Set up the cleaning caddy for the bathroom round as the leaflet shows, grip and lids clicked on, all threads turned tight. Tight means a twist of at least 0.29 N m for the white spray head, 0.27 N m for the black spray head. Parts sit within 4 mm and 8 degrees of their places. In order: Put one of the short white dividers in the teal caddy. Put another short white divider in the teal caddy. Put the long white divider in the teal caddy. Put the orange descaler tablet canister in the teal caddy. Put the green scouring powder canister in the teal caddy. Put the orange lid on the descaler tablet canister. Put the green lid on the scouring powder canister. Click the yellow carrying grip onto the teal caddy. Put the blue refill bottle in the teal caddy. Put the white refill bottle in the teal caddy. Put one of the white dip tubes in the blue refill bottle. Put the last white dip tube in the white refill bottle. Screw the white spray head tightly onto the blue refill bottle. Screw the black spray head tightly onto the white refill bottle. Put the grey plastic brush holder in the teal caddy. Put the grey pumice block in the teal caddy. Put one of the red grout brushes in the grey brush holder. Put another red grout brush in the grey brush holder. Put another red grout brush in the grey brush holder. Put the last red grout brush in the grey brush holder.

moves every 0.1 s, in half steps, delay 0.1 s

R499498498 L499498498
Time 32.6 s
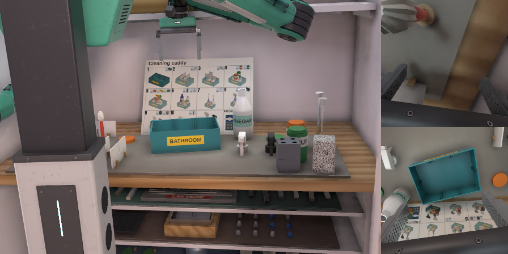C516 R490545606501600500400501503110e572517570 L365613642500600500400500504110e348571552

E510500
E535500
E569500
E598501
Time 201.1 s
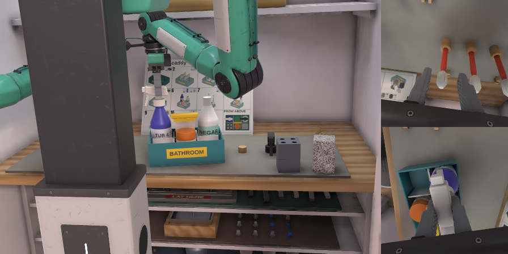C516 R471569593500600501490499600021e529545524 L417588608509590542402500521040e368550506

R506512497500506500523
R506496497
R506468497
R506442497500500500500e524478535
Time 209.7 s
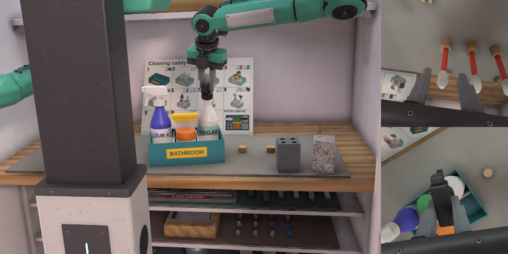C516 R510566592498595532591515462021e594501533 L417588608509590542402500521040e368550505

R498500510467500499500
R500502510463500498500
R499500508465500497500
R499500506471500498500
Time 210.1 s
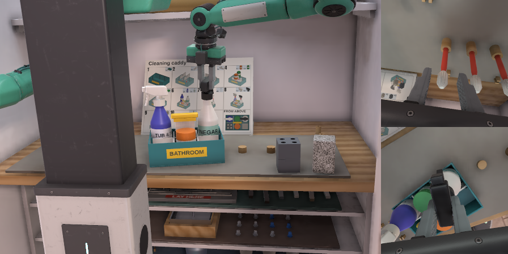C516 R510566595499600509591504460021e589499541 L417588609509590542402500521040e368550505

R498502500482500499500
R499504496
R499506494
R501508494
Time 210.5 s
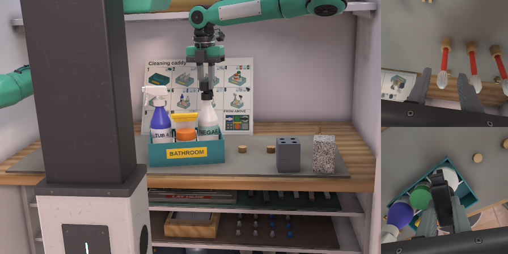C516 R510567595500600500591500459021e587499544 L417588608509590542402500521040e368550505

hold
R499502496
hold
hold
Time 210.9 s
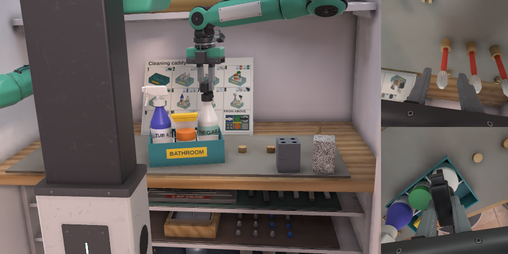C516 R510568595500600501591500459021e587500543 L417588608509590542402500521040e368550505

hold
R500504498500536502500
R499506496500574502500
R497506496500600500500
R497506496500608500500
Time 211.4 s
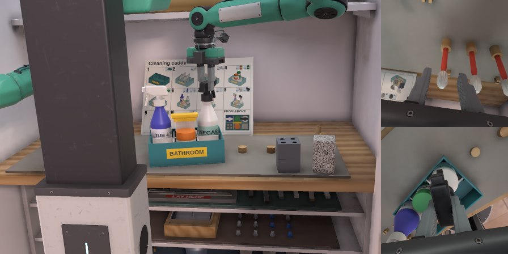C516 R510568595500600501573501432021e587503541 L417588608509590542402500521040e368550505

R500506498500612502500
R500506498500614502500
R499506496500614502500
R497506496500612500500
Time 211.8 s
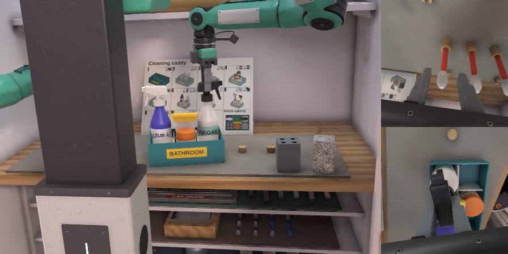C516 R509568595499600500502500400021e584510537 L417588608509590542402500521040e368550505

R498506498502614500500e485534480
R498506498500614500500
R500506498502614502500
R500506498502612500500
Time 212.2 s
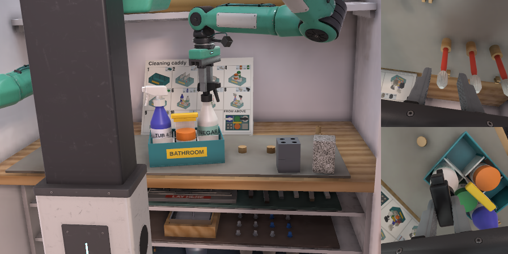C516 R509568595499600500429500429021e581517533 L417588608509590542402500521040e368550505

R500506498502614500500
R500506498502614500500
R500506498502614500500e472540476
R500506498500614500500
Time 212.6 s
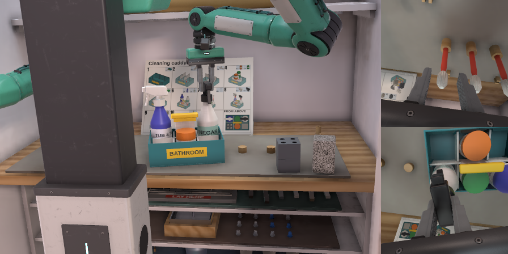C516 R509568594499600501401499512021e576525528 L417588608509590542402500521040e368550505

R500506498500612500500
R500506498502612500500
R500506498502614500500
R500506498500616500500e449540473
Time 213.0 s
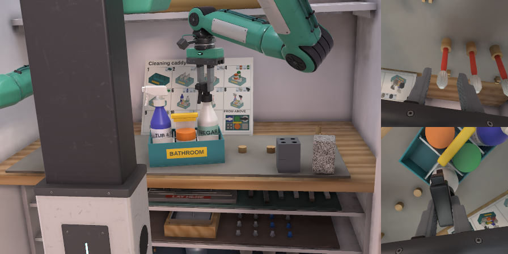C516 R509568595499600501431498573021e567534522 L417588608509590542402500521040e368550505

R500506498500616500500
R500506498500614500500
R500506498500606500500
R500506498500592500500e447528482
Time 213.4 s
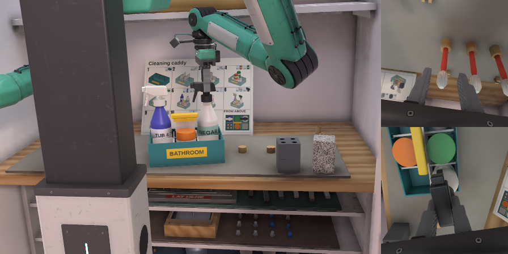C516 R509568595499600501505499600021e556542517 L417588608509590542402500521040e368550505

R500498498500558500500
R500490498500518500500
R502490498500468500500
R500492498500428500500e559466527
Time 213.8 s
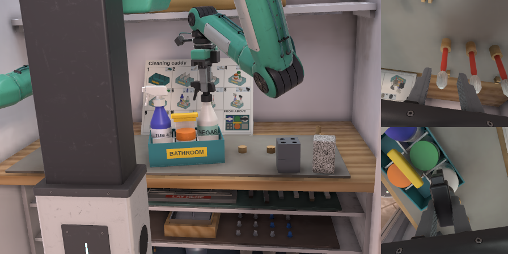C516 R508567595499600501534499594021e553543517 L417588609509590542402500521040e368550505

R499496496500404500500e582448536
R501498496500394500500
R502498498500390500500
R500498498500390500500
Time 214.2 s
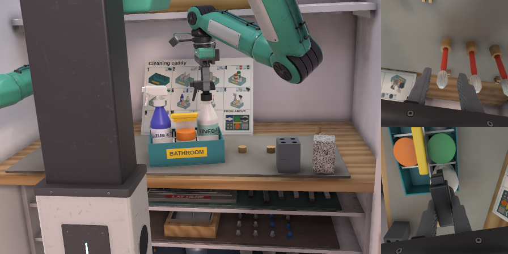C516 R509567595500600501466499594021e568533523 L417588608509590542402500521040e368550505

R499496496500390500500
R499498496498390500500
R500498498498388500500e539454530
R500498498500388500500
